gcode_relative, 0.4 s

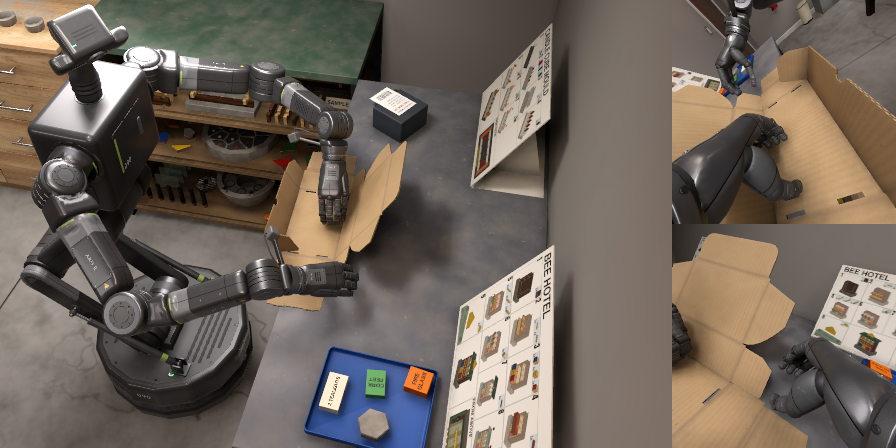R 648 -196 49, 13 50 -86, 94 21 27, 40, tips 15 19 125, 21 74 126, 3 75 126, -12 75 122, -27 77 109. L 570 36 17, 1 -1 -100, -15 99 -1, 64, tips 15 -5 124, 21 -84 125, 4 -86 125, -12 -87 122, -27 -89 109. Base. Camera 872 -1066 1250, -16 64 -75, 97 23 -2

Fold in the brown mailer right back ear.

T1 G91 G1 X-30.0 Y21.4 Z-6.4 A-1.6 B-0.5 C1.0 S40.3
T2 G91 G1 X0.2 Y0.7 Z-0.2 A0.0 B0.0 C0.0 S61.8
